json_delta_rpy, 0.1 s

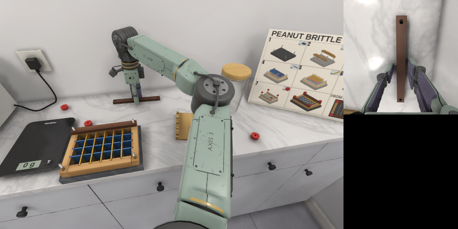R 784 252 21, 0 0 -100, 96 29 0, 33. Base. Head 9 43. Camera 238 12 449, 73 11 -68, 15 -99 0

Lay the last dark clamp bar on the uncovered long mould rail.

{"arm": {"position": {"x": -0.1, "y": 0.1, "z": -0.4}, "grip": 0.00}}
